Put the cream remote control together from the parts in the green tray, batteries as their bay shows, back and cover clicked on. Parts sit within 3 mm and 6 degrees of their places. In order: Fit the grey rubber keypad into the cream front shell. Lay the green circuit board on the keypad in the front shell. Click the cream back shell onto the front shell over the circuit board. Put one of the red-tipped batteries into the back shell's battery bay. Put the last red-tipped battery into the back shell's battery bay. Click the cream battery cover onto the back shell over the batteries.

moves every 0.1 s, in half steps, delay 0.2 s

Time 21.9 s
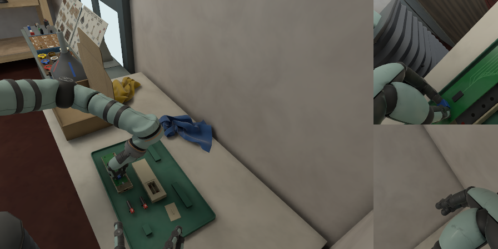C540 R489599295506515599600501493081t513490603i518589604m503590605e419651240 L455659368497600505584500555000t513466605i513447605m505462553e412605401

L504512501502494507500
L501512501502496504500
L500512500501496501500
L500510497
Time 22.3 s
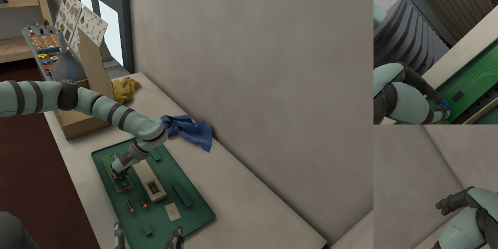C540 R489599295506515599600501493081t513490603i518589604m503590605e419651240 L456662369490599505581505559000t513466605i513447605m505462553e414606399

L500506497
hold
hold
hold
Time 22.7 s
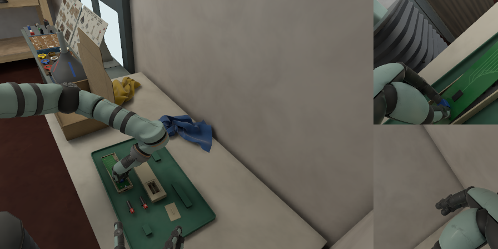C540 R489599295506515599600501493081t513490603i518589604m503590605e419651240 L457665369490599505580505560000t514466605i513447605m505462553e415607398

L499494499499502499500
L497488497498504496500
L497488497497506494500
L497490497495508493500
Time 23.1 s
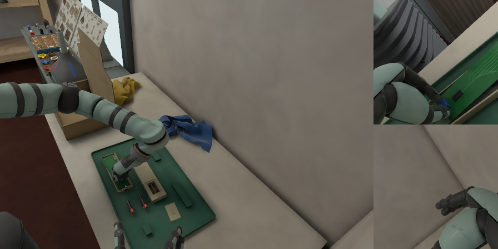C540 R489599295506515599600501493081t513490603i518589604m503590605e419651240 L457665369490599505580505559000t514466605i513447605m505462553e415607398

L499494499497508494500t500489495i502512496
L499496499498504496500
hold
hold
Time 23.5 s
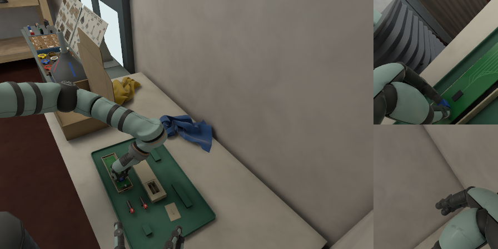C540 R489599295506515599600501493081t513490603i518589604m503590605e419651240 L457663368495600503584503555000t514466605i513447605m505462553e413607399

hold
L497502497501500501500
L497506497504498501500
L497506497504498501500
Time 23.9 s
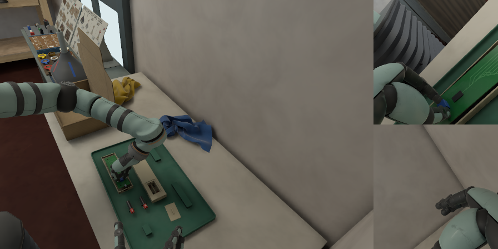C540 R489599295506515599600501493081t513490603i518589604m503590605e419651240 L457663368496600502584502554000t513467604i513447605m505462553e413607399

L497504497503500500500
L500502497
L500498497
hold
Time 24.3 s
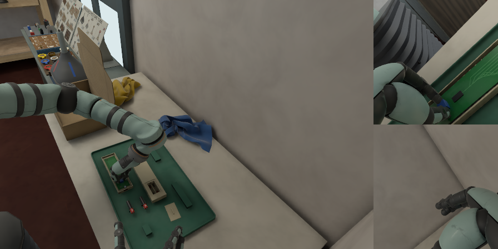C540 R489599295506515599600501493081t513490603i518589604m503590605e419651240 L456665368495600505583502555000t513467604i513447605m505462553e413608399

hold
Lt500495498i501506498
Lt500501500i500501500
Li500499500
Lt500501500i500498500
Lt500502500i500498500
Lt500503500i500497500
Lt500510500i500495500m500501503
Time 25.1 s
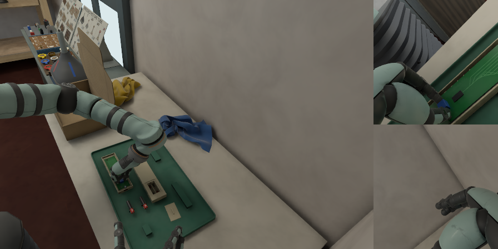C540 R489599295506515599600501493081t513490603i518589604m503590605e419651240 L457665368495600505583501555002t513468604i513445605m505462553e413608399

Lt499511500i500494500m500501506
Lt499511500i500495500m500501506
Lt499508500m500500505
L499492499t500503501i500503501m500500504
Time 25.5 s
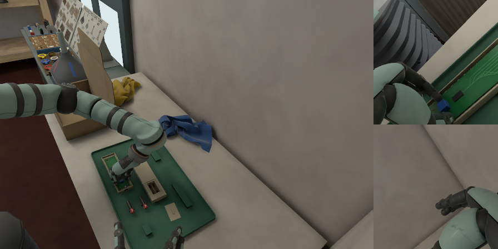C540 R489599295506515599600501493081t513490603i518589604m503590605e419651240 L457665368495600505583501555011t513476604i513440605m505464558e413608399

L499480499t501490498i501510498m500500502
L499470499t502474491i503524491m500500499
L499468499t504465483i505532483m500500497
L500474497t499510503i499492503m500500501
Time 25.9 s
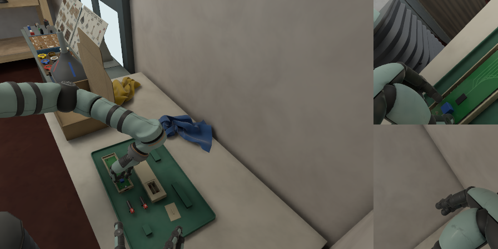C540 R489599295506515599600501493081t513490603i518589604m503590605e419651240 L457663368495600505583501555005t513473603i513447604m505464561e413607399

hold
hold
hold
hold
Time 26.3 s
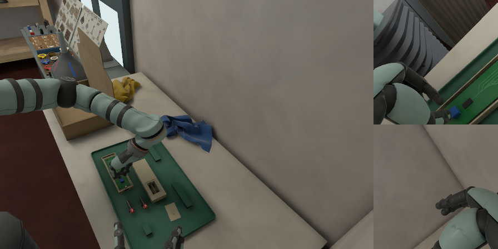C540 R489599295506515599600501493081t513490603i518589604m503590605e419651240 L457659368495600505583501555008t513475604i513445605m506464562e414604401

L516484501t500502500i499499500
L537474504497502497500t500507500i499493500
L564480507496504496500t500512500i500488500
L583492510495504493500t500517500i500484500
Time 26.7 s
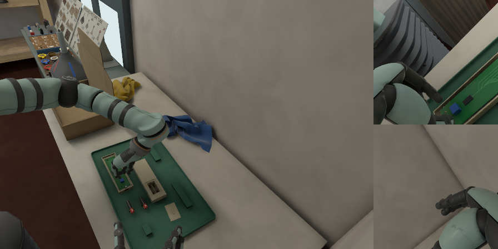C540 R489599295506515599600501493081t513490603i518589604m503590605e419651240 L460657369495600504584501555012t512478605i513443605m506464562e415603400

L571504508495504493500t500514500i500487500
L547512505
L523508502
hold
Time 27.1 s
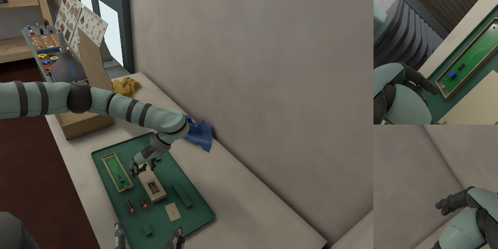C540 R489599295506515599600501493081t513490603i518589604m503590605e419651240 L475657371498600500585501553037t512494605i512427606m506464562e426601392

hold
L499498499500500497500
hold
hold
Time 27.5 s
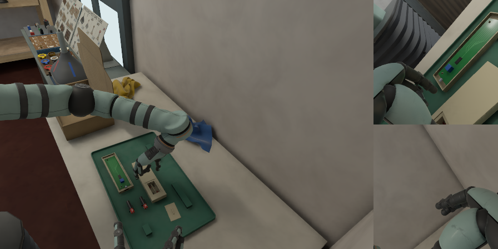C540 R489599295506515599600501493081t513490603i518589604m503590605e419651240 L477658371499600500585500552040t512497605i512425606m506464562e429602389

L497506497e502514491
L497518497
L499524499
L499522499
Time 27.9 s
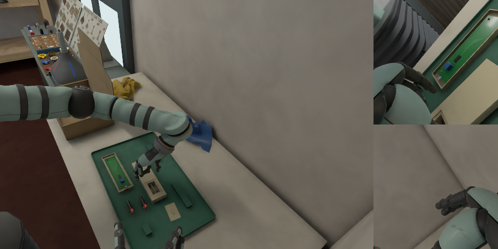C540 R489599295506515599600501493081t513490603i518589604m503590605e419651240 L477660371500600500585500552040t512497605i512425606m506464562e428603388

L499518499
L499514499
L497506497
hold
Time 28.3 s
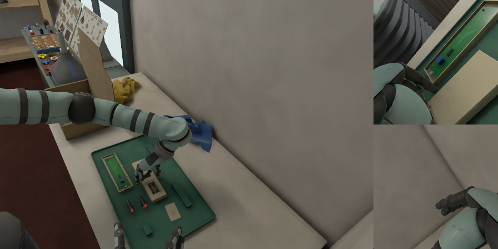C540 R489599295506515599600501493081t513490603i518589604m503590605e419651240 L477665371500600500585500552040t512497605i512425606m506464562e428607386

hold
Lt500498500i500501500
Lt500496500i500504500
hold
Lt500497500i500504500
Lt500497500i500504500
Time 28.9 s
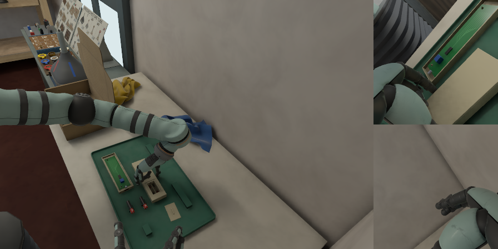C540 R489599295506515599600501493081t513490603i518589604m503590605e419651240 L477666371500600500585500552038t512495605i512426606m506464562e428608386

Lt500497500i500504500
L499498499t500497500i500504500
Lt501500500i500501500
Lt501493499i501508499m500500499
Lt501486499i502515498m500500497
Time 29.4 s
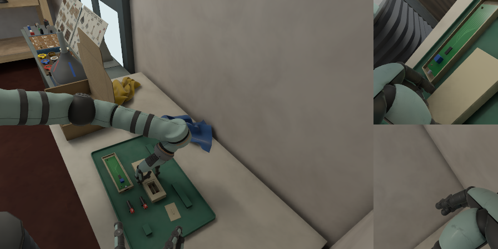C540 R489599295506515599600501493081t513490603i518589604m503590605e419651240 L477666371500600500585500552030t513491604i513432605m506464561e428608385

Lt501481498i502519497
Lm500500497
Lt501479497i502521496m500500497
hold
Lm500500497
L499494499i502520496
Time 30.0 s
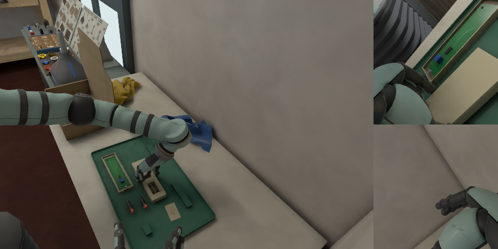C540 R489599295506515599600501493081t513490603i518589604m503590605e419651240 L477666371500600500585500552029t513490605i513433605m506464558e428608385

L499480499
L499466499m500500498
L496452499500494500500
L492444500500484500500
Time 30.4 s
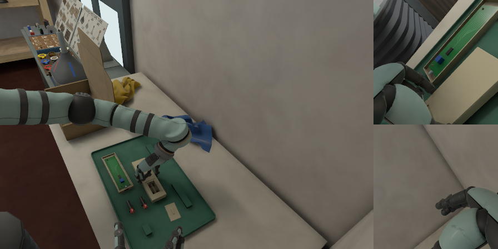C540 R489599295506515599600501493081t513490603i518589604m503590605e419651240 L477663371500600500585500553029t513490605i513433605m506464555e428606387

L487460502500468500500m500499499
L483482504500450500500
L478492504499432501500
L473496506499420501500
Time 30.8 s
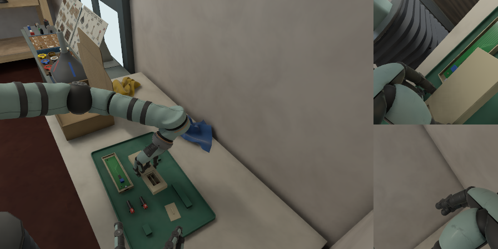C540 R489599295506515599600501493081t513490603i518589604m503590605e419651240 L476655371500600501577499563029t513490605i513433605m506463553e425602393

L472498507499412499500
L472498507499410499500
L472496507499410499500
L472496507499410499500
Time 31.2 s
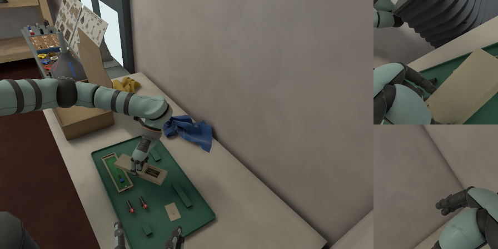C540 R489599295506515599600501493081t513490603i518589604m503590605e419651240 L471655373500600501529499596030t513490605i513433605m506463553e409605403

L471498506499410499500e404498526
L471498506499410499500e408490522
L472498507499410499500e419478518
L472498507500410500500e431472513
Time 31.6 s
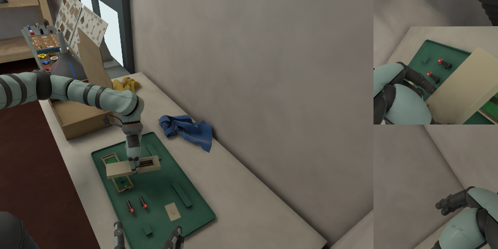C540 R489599295506515599600501493081t513490603i518589604m503590605e419651240 L465654374500600501461499592030t513490605i513433605m506463553e388604411

L471498506500412500500e442478507
L470496503500412497500e452498500
L470496503499412499500e461522492
L473496506500410500500
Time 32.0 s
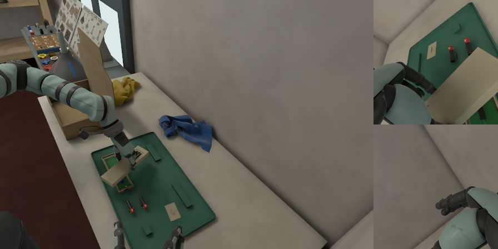C540 R489599295506515599600501493081t513490603i518589604m503590605e419651240 L459655376499600501411499546030t513490605i513433605m506463553e372599414

L475498507501412499500
L476500505501420499500
L480508504503436500500
L485520502503454500500
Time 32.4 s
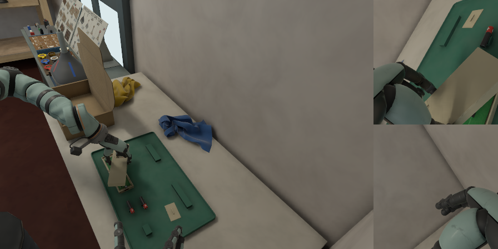C540 R489599295506515599600501493081t513490603i518589604m503590605e419651240 L453655378500600499402500480030t513490605i513433605m506463553e365606411

L492526500501472501500
L496526499503488503500
L497514497501496501500
hold
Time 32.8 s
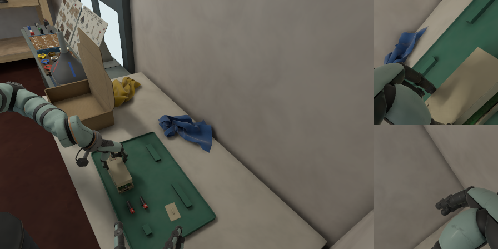C540 R489599295506515599600501493081t513490603i518589604m503590605e419651241 L450659379501600500416501446030t513490605i513433605m506463553e366616406

hold
L499502499501500501500
L499506499504500501500
L499508499504498501500
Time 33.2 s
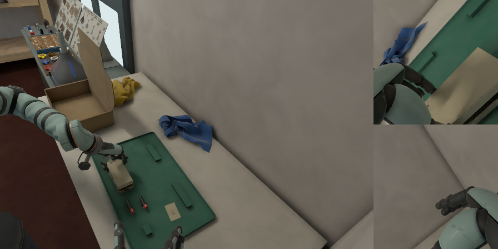C540 R489599295506515599600501493081t513490603i518589604m503590605e419651241 L449661379500600500417500445030t513490605i513433605m506463553e366618405

L499508499
L498506496
L498504496
hold
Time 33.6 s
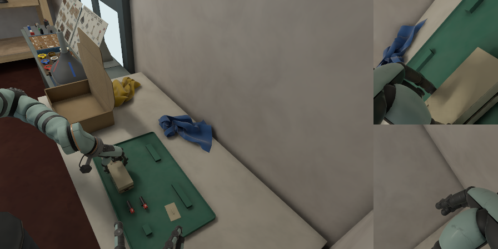C540 R489599295506515599600501493081t513490603i518589604m503590605e419651241 L449663379499600502417501444030t513490605i513433605m506463553e366619404

hold
hold
L499504499t504469492i503530491
L499510499t505460487i505538486
L499514499t505459486i505539485
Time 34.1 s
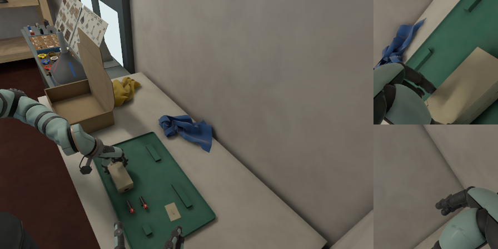C540 R489599295506515599600501493081t513490603i518589604m503590605e419651241 L449664379499600502417501444029t512490605i513434605m506463553e366620404

L499518499i506540484
L497520500t504459486
L500520500
hold
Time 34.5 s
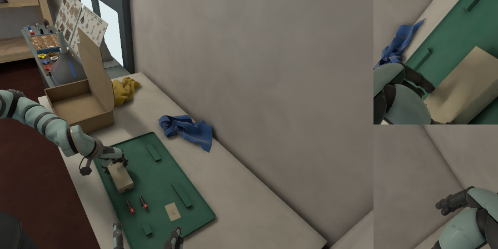C540 R488599295506515599600501493081t513490603i518589604m503590605e419651240 L449665379500600502417501444028t512489604i513433605m506463553e366620404

hold
L497508500
L497500500
L499492499
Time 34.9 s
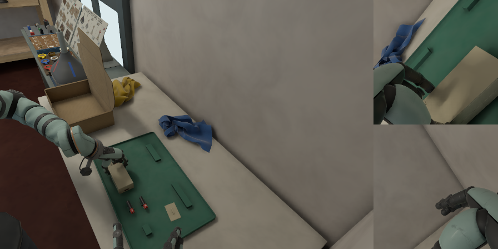C540 R488599295506515599600501493081t513490603i518589604m503590605e419651240 L449665379500600502417501444028t512489604i513433605m506463553e366621404

L499484499
hold
hold
hold
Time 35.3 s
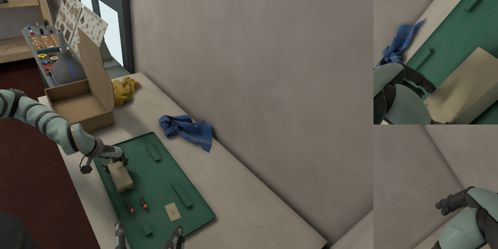C540 R489599295506515599600501493081t513490603i518589604m503590605e419651241 L450663379499600502417501444028t512489605i514434605m506463553e366620404

hold
hold
L500500497t506455482i505543480
L500502497t507453480i506545478
L499504499t507452479i506546477
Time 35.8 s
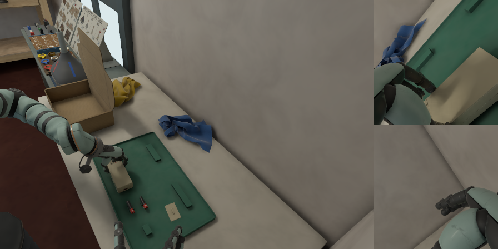C540 R489599295506515599600501493081t513490603i518589604m503590605e419651241 L449663379499600502417501444028t511489605i514434605m506463553e366620404

L497504497t504462487i504537486
Lt501487498i502514498
Lt499501500i501500500
Lt499502500i500499500
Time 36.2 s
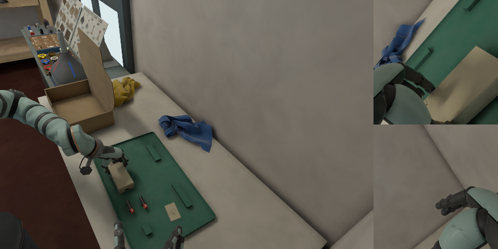C540 R489599295506515599600501493081t513490603i518589604m503590605e419651241 L449664379500600502417501444028t513488604i514433605m506463553e366620404

Lt499502500i500499500
Lt500502500i500499500
Lt500506499i500496500m500500501
Lt500507500i499491500m500501505
Lt500504500i499493500m500501506
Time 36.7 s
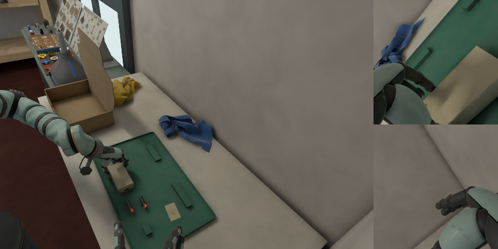C540 R489599295506515599600501493081t513490603i518589604m503590605e419651241 L449665379500600502417501444033t512492604i514430605m506463553e366620404

Lt501501500i500498500m500501506
L500494500t501499500i500503500m500500505
L499484499
L500474497
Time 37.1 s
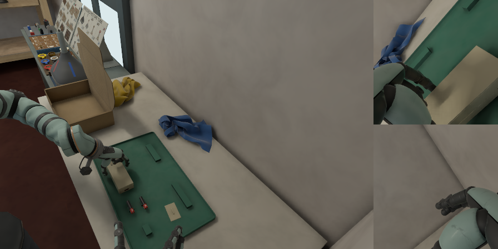C540 R489599295506515599600501493081t513490603i518589604m503590605e419651241 L449664379499600502417501444041t512497604i513423605m506464560e366620404

L500468497
L499470499
L499480499
hold
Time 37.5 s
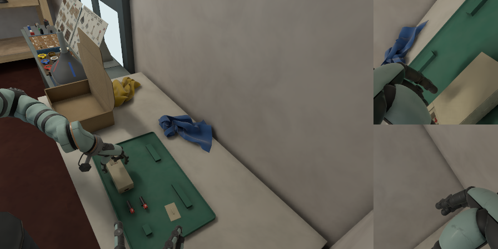C540 R489599295506515599600501493081t513490603i518589604m503590605e419651241 L449660379500600502417501444039t513497604i513426605m506464562e367619405

hold
hold
L511486485496500496500t500495500i500506500
L525476469487502491500t500489500i500511500
